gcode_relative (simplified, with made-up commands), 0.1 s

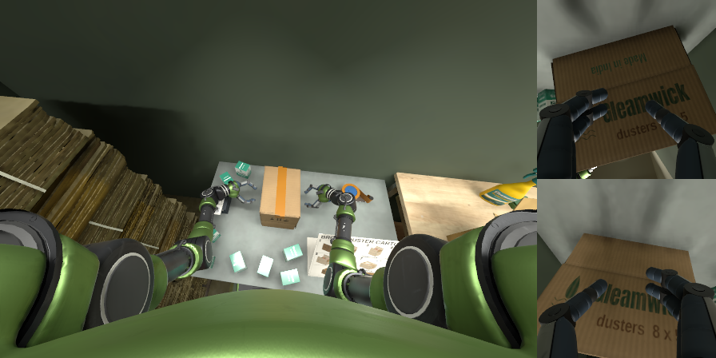R 499 -214 142, 14 55 -82, -97 -7 -21, 50, tips 0 -34 146, 12 34 147, -12 32 147. L 525 86 140, 2 -85 -53, 92 -19 34, 50, tips 0 34 145, 12 -33 147, -12 -33 147. Base. Head 0 60. Camera 100 0 1041, 50 0 -87, 0 -100 0

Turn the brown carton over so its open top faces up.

T1 G91 G1 X0.9 Y5.5 Z-0.4 A1.8 B1.8 C0.0 S50.6
T2 G91 G1 X-0.6 Y-6.6 Z-0.3 A-0.7 B0.8 C0.0 S49.7
